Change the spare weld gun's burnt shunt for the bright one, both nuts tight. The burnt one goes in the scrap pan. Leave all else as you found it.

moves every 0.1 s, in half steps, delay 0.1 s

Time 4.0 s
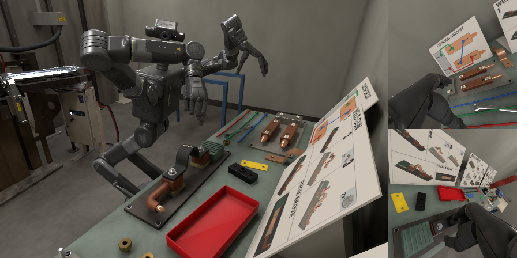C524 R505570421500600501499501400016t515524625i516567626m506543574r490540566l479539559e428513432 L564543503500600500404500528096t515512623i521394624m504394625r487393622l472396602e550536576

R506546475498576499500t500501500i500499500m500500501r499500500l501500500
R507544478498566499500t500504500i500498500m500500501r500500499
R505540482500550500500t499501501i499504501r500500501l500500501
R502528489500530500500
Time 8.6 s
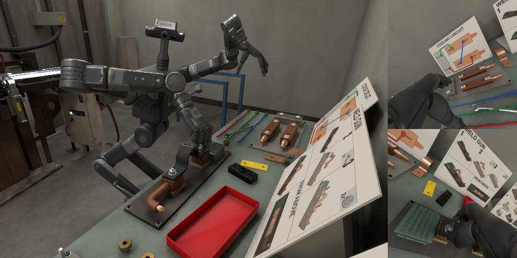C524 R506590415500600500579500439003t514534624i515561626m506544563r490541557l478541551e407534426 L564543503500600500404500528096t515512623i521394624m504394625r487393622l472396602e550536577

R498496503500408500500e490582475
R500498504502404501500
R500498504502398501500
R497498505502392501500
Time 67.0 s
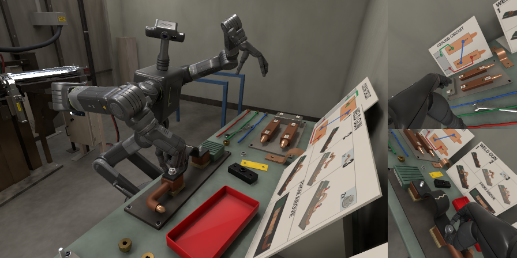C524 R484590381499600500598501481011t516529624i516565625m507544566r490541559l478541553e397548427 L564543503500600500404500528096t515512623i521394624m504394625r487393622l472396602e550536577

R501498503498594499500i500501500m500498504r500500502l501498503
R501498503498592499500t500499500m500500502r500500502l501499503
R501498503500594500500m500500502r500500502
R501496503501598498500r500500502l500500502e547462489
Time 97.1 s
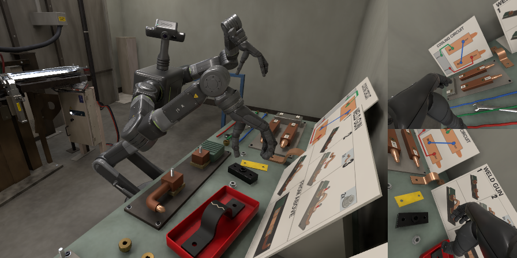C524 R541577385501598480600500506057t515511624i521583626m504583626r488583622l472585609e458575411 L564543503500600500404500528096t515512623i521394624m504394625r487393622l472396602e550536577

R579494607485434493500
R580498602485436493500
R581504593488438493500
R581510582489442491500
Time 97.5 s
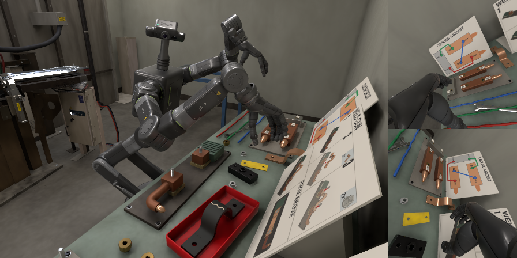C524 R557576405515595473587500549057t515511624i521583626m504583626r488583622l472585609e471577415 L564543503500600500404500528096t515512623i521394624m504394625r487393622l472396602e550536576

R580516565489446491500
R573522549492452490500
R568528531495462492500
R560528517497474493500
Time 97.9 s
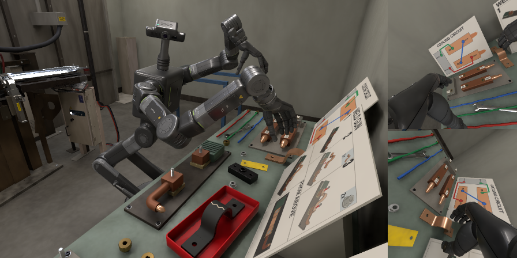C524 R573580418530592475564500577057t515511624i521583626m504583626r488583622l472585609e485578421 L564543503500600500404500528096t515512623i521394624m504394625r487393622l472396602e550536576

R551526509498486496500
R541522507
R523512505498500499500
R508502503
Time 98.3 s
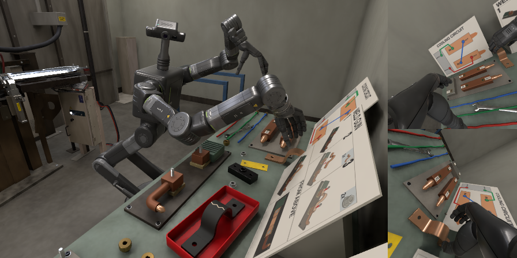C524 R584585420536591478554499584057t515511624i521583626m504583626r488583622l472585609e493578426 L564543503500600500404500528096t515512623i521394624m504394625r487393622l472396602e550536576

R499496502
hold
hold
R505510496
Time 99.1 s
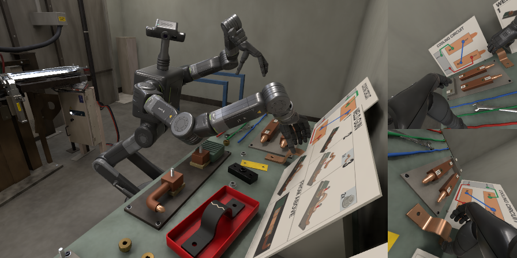C524 R588592418535591477555500584057t515511624i521583626m504583626r488583622l472585609e495579428 L564543503500600500404500528096t515512623i521394624m504394625r487393622l472396602e550536576

R508524495
R503512499
hold
hold
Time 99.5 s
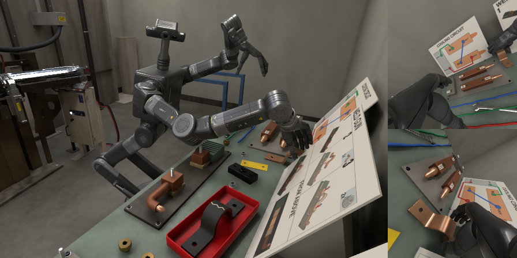C524 R590595417535591477555500584057t515511624i521583626m504583626r488583622l472585609e495580428 L564543503500600500404500528096t515512623i521394624m504394625r487393622l472396602e550536576

Rt500503500i500498500m500496500r500497500l500497500
Rt500505500i500495500m500494500r500495500l500494500
Rt500505500m500494500r500495500
Rt500504500i500495500m500494500r500495500l500494500
Rt500504500i500495500m500494500r500495500l500494500
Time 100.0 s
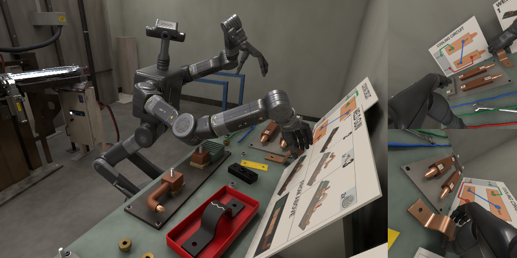C524 R590595417535591477555500584048t515515624i521579626m504577626r488579622l472580609e495580428 L564543503500600500404500528096t515512623i521394624m504394625r487393622l472396602e550536576

Rt500504500i500494500m500494500r500495500l500494500
Rt500504500i500494500m500499499r500495500l500494500
Rt500504500i500494500r500495500l500495500
R497498501t500504500i500499500r500495500l500495500
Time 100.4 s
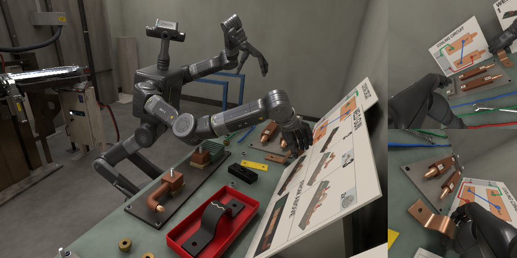C524 R590595417536591477555500584038t515520625i521572626m504573626r488572622l472571609e495580428 L564543503500600500404500528096t515512623i521394624m504394625r487393622l472396602e550536576

Rt500504499i500496499m500498499r500495500
Rt501514497i500490498m500494499
Rt502524493i499484496m500491498
Rt502527492i499482495m500490498
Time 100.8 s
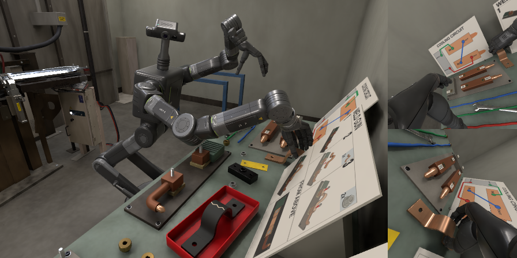C524 R590595417535591477555500584035t515522624i521572626m504573625r488566622l472568609e495580428 L564543503500600500404500528096t515512623i521394624m504394625r487393622l472396602e550536576

Ri499482495m500490497r500499500
Rl500499500
Rr500499500
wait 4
R498494503
hold
hold
R498476503
R495458504
R484436514
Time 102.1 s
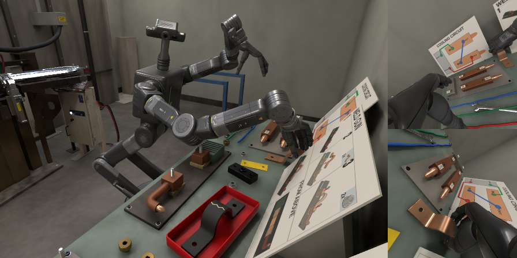C524 R590595416535591477555500584034t516523624i521571626m504573625r488565622l472567609e495580428 L564543503500600500404500528096t515512623i521394624m504394625r487393622l472396602e550536576

R465422525
R438426541e462496471
R415440553
R400452560
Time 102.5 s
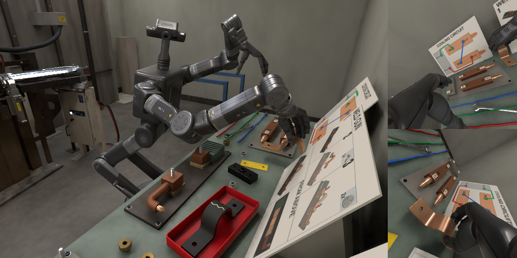C524 R584583420536590477555500584033t516523624i521571626m504572625r488565622l472567609e492577426 L564543503500600500404500528096t515512623i521394624m504394625r487393622l472396602e550536576

R398452556502502501500
R406458544502516501500
R414466531502530501500
R424472516502540501500
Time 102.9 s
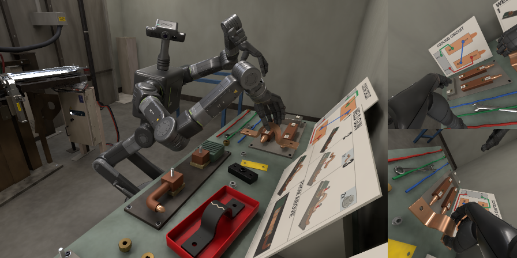C524 R565575430535590475558500582033t517523624i521571626m504572625r488565622l472567609e480580418 L564543503500600500404500528096t515512623i521394624m504394625r487393622l472396602e550536576

R424474504500544500500
R424478492500544500500
R425478484500544500500t500527492
R428482476502544501500
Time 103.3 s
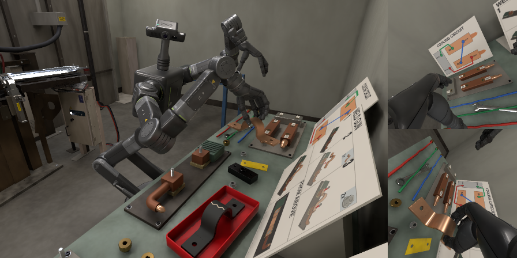C524 R551571431527590467578500563033t517523624i521571626m504572625r488565622l472567609e468579414 L564543503500600500404500528096t515512623i521394624m504394625r487393622l472396602e550536576

R432484469500544500500
R436486467500542500500
R435486464500542500500
R434488463500542500500
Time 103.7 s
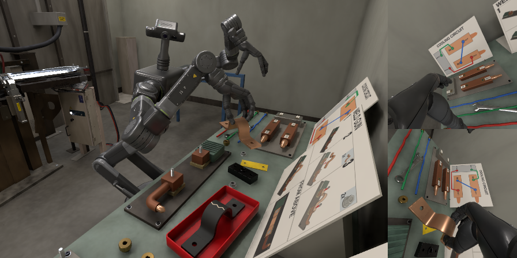C524 R537569425516590461593499537033t516523624i521571626m504572625r488565622l472567609e456576411 L564543503500600500404500528096t515512623i521394624m504394625r487393622l472396602e550536576

R434486463500544500500
R434486463499544502500
R435486464499544502500t499527491m501491498
R435488461499544502500
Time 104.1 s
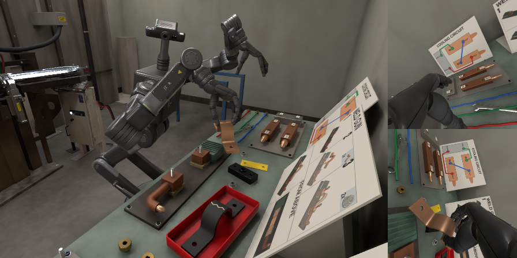C524 R524568417504591458600499509033t516523624i521571626m504572625r488565622l472567609e444572410 L564543503500600500404500528096t515512623i521394624m504394625r487393622l472396602e550536577

R436488462500542500500
R435486461500542500500
R435486464500542500500
R435488464500544500500
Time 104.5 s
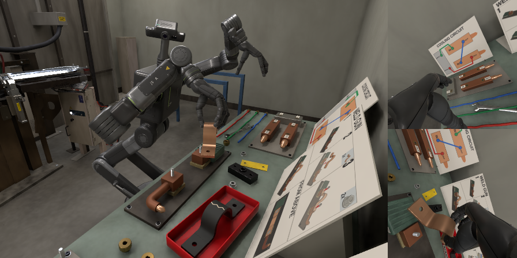C524 R511567408492591459598500480033t515523624i521571626m505573626r488565622l472567609e432567410 L564543503500600500404500528096t515512623i521394624m504394625r487393622l472396602e550536577

R436492462500544500500
R445504467500538500500
R455516474499530502500e437462522
R473526487499518502500e449468520
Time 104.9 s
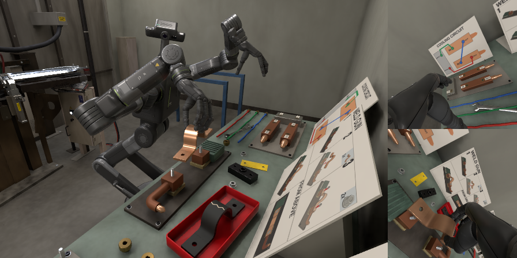C524 R499567401481591463588500453033t515523624i521571626m505573626r488565622l472567609e421560413 L564543503500600500404500528096t515512623i521394624m504394625r487393622l472396602e550536577

R488526497e464480515
R498518503e480490509
Re491498504
hold
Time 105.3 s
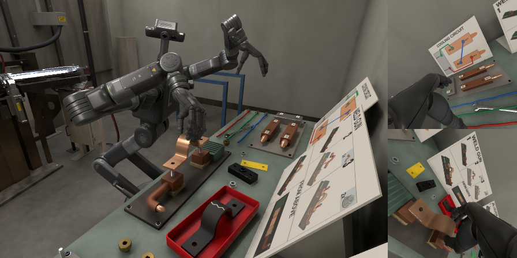C524 R495573399477591464584500446033t515523624i521571626m505573626r488565622l472567609e413556416 L564543503500600500404500528096t515512623i521394624m504394625r487393622l472396602e550536577

hold
hold
R500494504497500501500
R501498503495500504500t502526492m500490497
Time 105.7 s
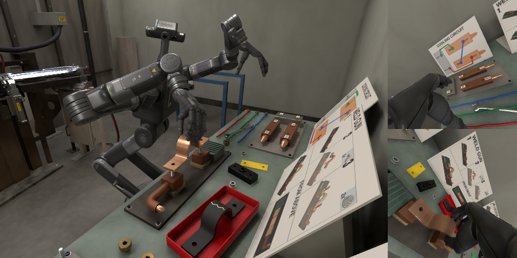C524 R495573399477591464585500447033t515523624i521571626m505573626r488565622l472567609e413556417 L564543503500600500404500528096t515512623i521394624m504394625r487393622l472396602e550536577

R501502503494502506500
R500502504494502506500
R500504504
R500506504
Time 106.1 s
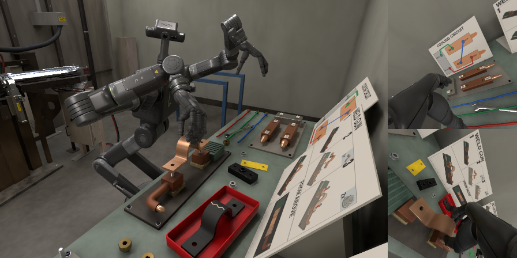C524 R495574399474588461584501446033t516523624i521571626m505572625r488565622l472567609e415557416 L564543502500600500404500528096t515512623i521394624m504394625r487393622l472396602e550536576

R498508503
R498506503
hold
R500500504
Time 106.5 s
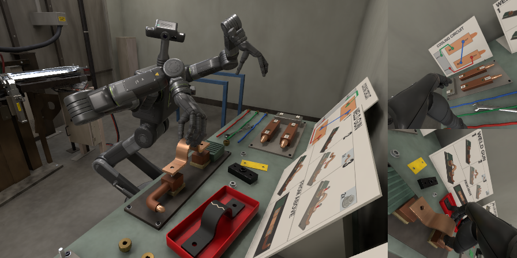C524 R495576398474588461584501446033t516523624i521571625m504572625r488565622l472567609e414556416 L564543503500600500404500528096t515512623i521394624m504394625r487393622l472396602e550536576

hold
hold
hold
R498494506501498498500
R497492505504498498500
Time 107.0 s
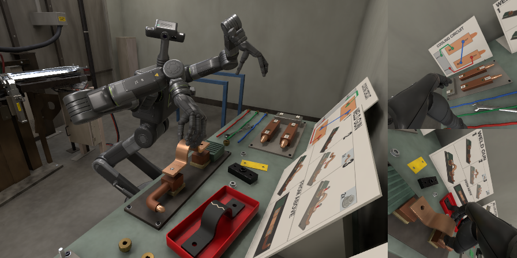C524 R495577398474588461584501446033t515523624i521570625m504572625r488565622l472567609e413555417 L564543503500600500404500528096t515512623i521394624m504394625r487393622l472396602e550537576

R497492505504496498500
R498492506501496498500
R500494507497498501500
R500494507494500501500
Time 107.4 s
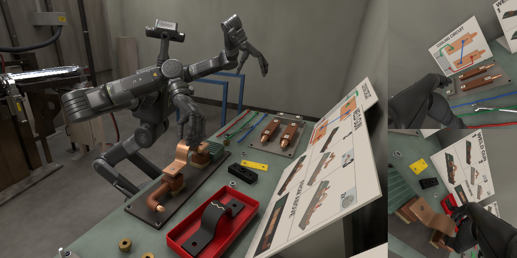C524 R495577399475589462585501447033t516523624i521570625m504572625r488565622l472567609e412554418 L564543503500600500404500528096t515512623i521394624m504394625r487393622l472396602e550536577

R500496507496500502500
hold
hold
hold
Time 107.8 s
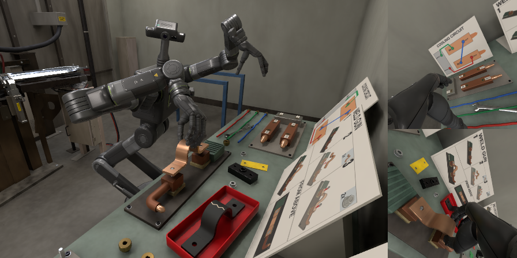C524 R495577399474588460585501447033t516523624i521570625m504572625r488565622l472567609e412555417 L564543503500600500404500528096t515512623i521394624m504394625r487393622l472396602e550536577

R501498503
R501504503
R501510503501500503500
R500510504
R501508503
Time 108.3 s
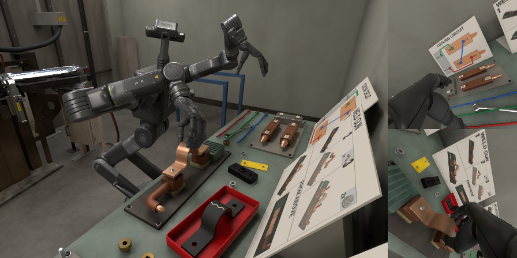C524 R495580399473588460585502447033t516523624i521570625m504572625r488565622l472567609e412554417 L564543503500600500404500528096t515512623i521394624m504394625r487393622l472396602e550536577

R501508503t500520494i499487497m500493498
R498504503500500500500t500507498i500496499m500497499
Rt500499500i500501500m500501500r500501500l500501500
R498496503t500499500i500501500m500501500r500502500l500502500
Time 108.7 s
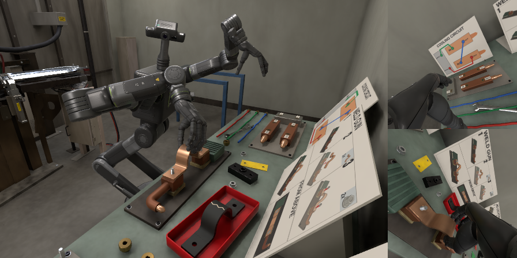C524 R495582399473588460585502447035t516522624i522571626m504573625r488565622l472567609e412554418 L564543503500600500404500528096t515512623i521394624m504394625r487393622l472396602e550536577

Rt500498500i500501500m500502500r500503500l500503500
Rt500498500i500501500m500502500r500503500l500503500
Rt500494500i500505500m500505500r500507500l500507500
Rt499490500i499511499m500510500r500511500l500514500
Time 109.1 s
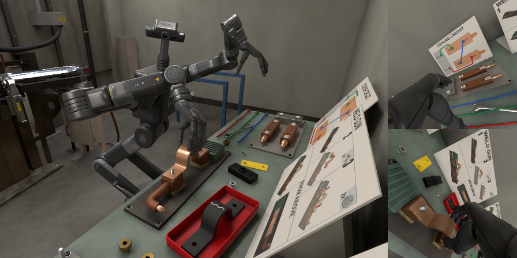C524 R495582399473588460585502447040t516519624i522574626m504576626r488569622l472570609e412554418 L564543503500600500404500528096t515512623i521394624m504394625r487393622l472396602e550536576

Rm500507500r500512500l501512500
Ri500505500m500503500r500509500
Rt500499500r500505500l500504500
Ri500499500
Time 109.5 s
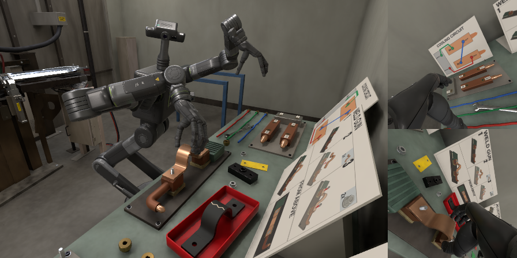C524 R495582399473588461585503447058t515510624i521584625m504583626r488582622l473583609e412554418 L564543503500600500404500528096t515512623i521394624m504394625r487393622l472396602e550536576

hold
hold
R505476510
R510456521
R516446527
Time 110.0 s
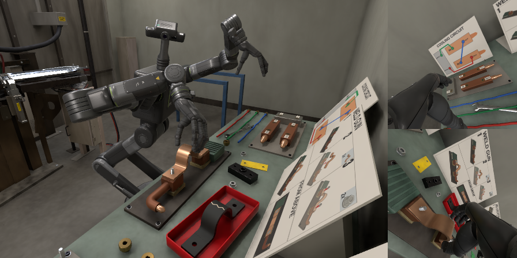C524 R496579400473588460585502447057t515511624i521583625m504583626r488583622l472586609e412555417 L564543503500600500404500528096t515512623i521394624m504394625r487393622l472396602e550536576

R516452524
R509468515
R502484508499500502500
hold
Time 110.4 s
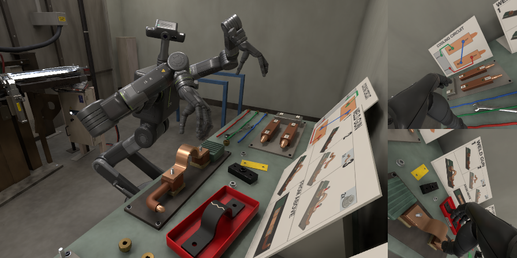C524 R498572403473588461585502447057t515511624i521583625m504583626r488583622l472586609e425563412 L564543503500600500404500528096t515512623i521394624m504394625r487393622l472396602e550536576

hold
hold
hold
R501498503
R501500503
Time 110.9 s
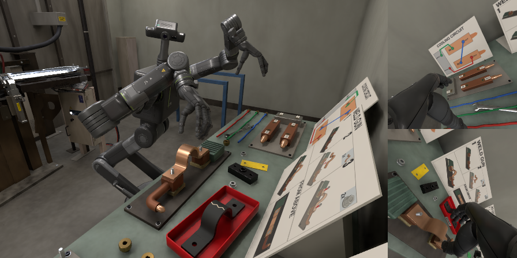C524 R498572403473588460585503448057t515511624i521583625m504583626r488583622l472586609e426564412 L564543503500600500404500528096t515512623i521394624m504394625r487393622l472396602e550536576

hold
R501498503
hold
hold
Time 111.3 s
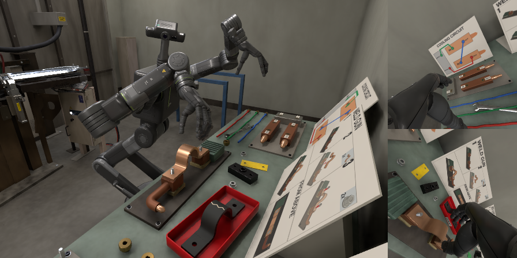C524 R498572403473588460585503448057t515511624i521583625m504583626r488583622l472586609e426564412 L564543503500600500404500528096t515512623i521394624m504394625r487393622l472396602e550536576

hold
Rt500499500i500501500m500499499
Rt500495501i499507501m500488496r500494498l501498500
Rt500487501i497515501m501470480r500476489l503482499
Rt500481499i495518499m501465462r502459466l506460485
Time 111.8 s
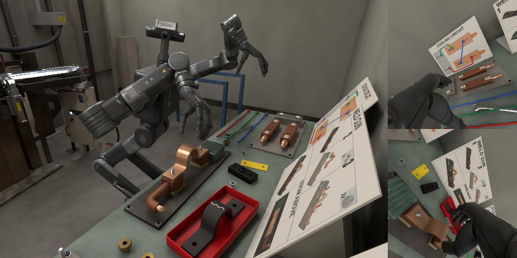C524 R498572403473588460585503448058t515509624i521585626m504579624r488581621l472585609e426564412 L564543503500600500404500528096t515512623i521394624m504394625r487393622l472396602e550536576

Rt500483498i496514497m501476460r502467451l505459464
Rm501491476r502485460l503477456
Ri499503499m501498491l500494470
Rm501500494l501499489
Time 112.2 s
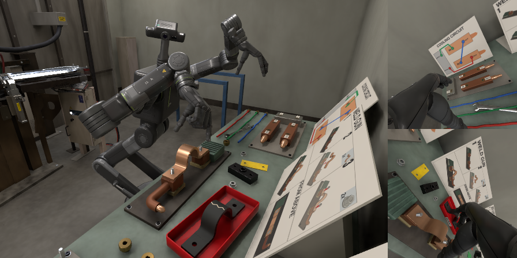C524 R498572403473588460585503448071t515488623i516605624m506543580r490540572l478539574e426564412 L564543503500600500404500528096t515512623i521394624m504394625r487393622l472396602e550536576

Rr500500498l501500498
Rm500500497l500501497
R510496511503498499500t500510502i500495502l500501497
R532496525505496496500t500516502i500489502e554530489
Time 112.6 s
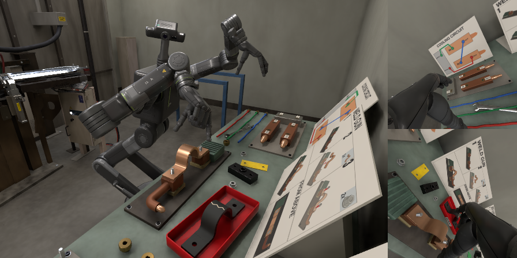C524 R498572403473588460585503448072t515488623i515606624m507543575r490540566l479539562e426564412 L564543503500600500404500528096t515512623i521394624m504394625r487393622l472396602e550536576

R558496539509492494500t500515501i500489501e584540487
R577496551513488491500t500510500i500488500e595530492
R590496559518484490500t500509500i500489500e596518497
R601496569521482490500t500512500i500488500e587498501
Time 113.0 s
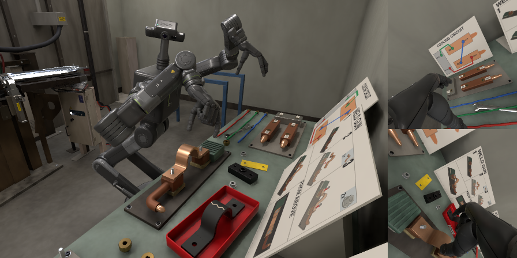C524 R508572409478591464588503452048t515505625i516592625m506543575r490540566l478539560e440570410 L564543503500600500404500528096t515512623i521394624m504394625r487393622l472396602e550536576

R609496574522480488500t500511500i500489500e576484503
R613496576523480486500t500509500i500489500e571474507
R609504574525480487500t500508500i500489500e569486511
R604518568524480489500t500507500i500495500e567506514
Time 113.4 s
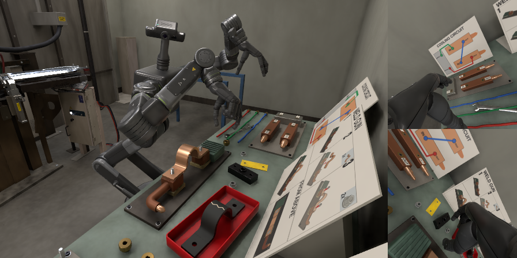C524 R530572423488596475593502464027t515518625i516577626m506543575r490540566l478539560e457568410 L564543503500600500404500528096t515512623i521394624m504394625r487393622l472396602e550536576

R585542553523480491500t500503500i499496500e539522510
R555568537521482492500t500501499i500497499
R524582518519486493500t500506498i500491498m500500498r500501499l501500499
R506582506516488494500t500501500i500499500m500501500r500501500l501500500e455546493
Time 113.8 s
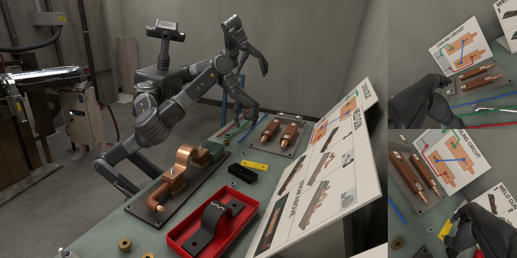C524 R547579434496599489597502476018t515523625i515570625m506543574r490540566l478539560e466571412 L564543503500600500404500528096t515512623i521394624m504394625r487393622l472396602e550536576

R498572499513490494500
R498560499512492496500m500500501r500500501
R497540501
R498520503503498499500
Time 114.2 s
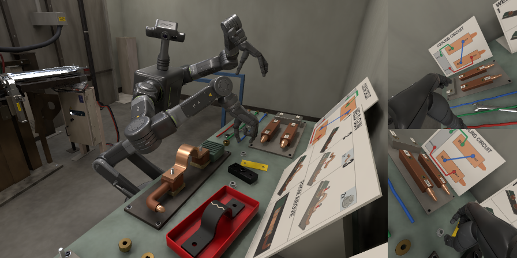C524 R548594435500600499599500483017t515524625i515569625m506544574r490540566l479539560e458578411 L564543502500600500404500528096t515512623i521394624m504394625r487393622l472396602e550536576

hold
hold
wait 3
R497496501
hold
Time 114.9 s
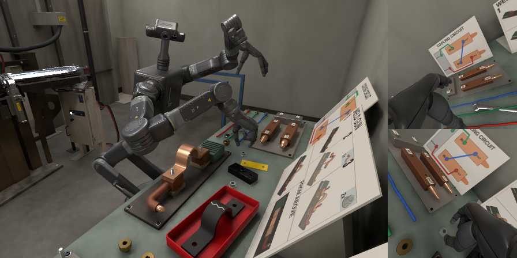C524 R548597435500600500599500484017t515524625i515569625m506543574r490540566l479539560e457578411 L564543503500600500404500528096t515512623i521394624m504394625r487393622l472396602e550536576

hold
hold
R499510502500496500500
R499524502500492500500
R497532501500490500500
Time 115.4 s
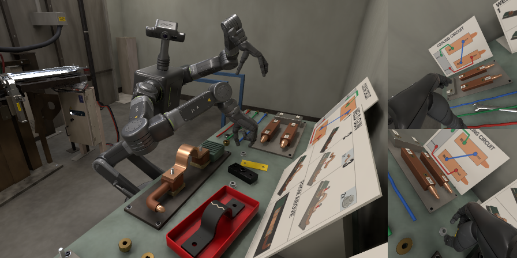C524 R548598435500600500599500485017t515524625i515569625m506543574r490540566l479539560e456578411 L564543503500600500404500528096t515512623i521394624m504394625r487393622l472396602e550536576

R497530501498490499500
R499526502498496499500
R498520503500502500500t500505500i500497500
R498512503500502500500t500507500i500495500
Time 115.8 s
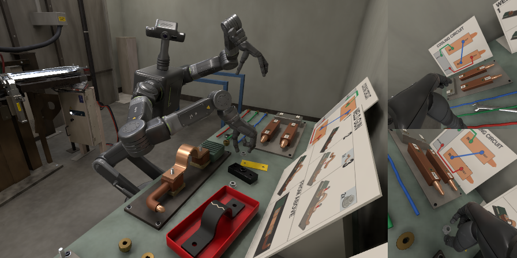C524 R548604434500600500600500491017t515524625i515569625m506543574r490540566l479539560e453580411 L564543503500600500404500528096t515512623i521394624m504394625r487393622l472396602e550536576

R499502502500496500500i500495500
Rt500505500i500495500
Rt500505500i500495500
Rt500505500i500495500
